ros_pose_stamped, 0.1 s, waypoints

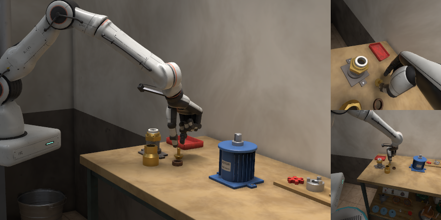R 626 310 71, 0 0 -100, 7 100 0, 15, tips 21 41 176, 22 92 178, 9 62 105, -14 57 94, -30 55 85. Base. Camera 1475 -1476 585, -44 87 -20, 89 46 2
pose: {position: {x: 0.6260, y: 0.3099, z: 0.0711}, orientation: {x: 0.036, y: 0.999, z: -0.002, w: 0.000}}
gripper: {position: 0.0147}
thumb: {thumb_x: 0.0214, thumb_y: 0.0410, thumb_z: 0.1765}
index: {index_x: 0.0218, index_y: 0.0919, index_z: 0.1781}
middle: {middle_x: 0.0085, middle_y: 0.0620, middle_z: 0.1054}
ring: {ring_x: -0.0140, ring_y: 0.0570, ring_z: 0.0941}
little: {little_x: -0.0302, little_y: 0.0553, little_z: 0.0849}
base: {forward: 0.0000, left: 0.0000, turn_left: 0.000}

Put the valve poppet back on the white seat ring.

pose: {position: {x: 0.6260, y: 0.3099, z: 0.0714}, orientation: {x: 0.042, y: 0.999, z: -0.001, w: 0.005}}
gripper: {position: 0.0113}
thumb: {thumb_x: 0.0214, thumb_y: 0.0439, thumb_z: 0.1759}
index: {index_x: 0.0223, index_y: 0.0890, index_z: 0.1774}
middle: {middle_x: 0.0076, middle_y: 0.0620, middle_z: 0.1047}
ring: {ring_x: -0.0140, ring_y: 0.0569, ring_z: 0.0921}
little: {little_x: -0.0300, little_y: 0.0554, little_z: 0.0845}
base: {forward: 0.0009, left: 0.0000, turn_left: 0.000}
